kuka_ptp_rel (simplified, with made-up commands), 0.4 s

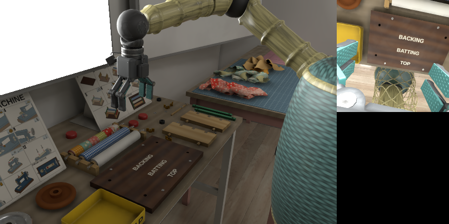R joints 121 9 79 98 120 81 -97, 604 200 1026, 0 0 -100, 0 -100 0, 112. Torso joints 500. Base. Camera 19 851 1394, 52 -75 -41, -81 -58 4

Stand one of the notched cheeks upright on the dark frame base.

PTP_REL {A1 0.41, A2 3.94, A3 0.14, A4 2.76, A5 -0.12, A6 0.81, A7 -1.39}
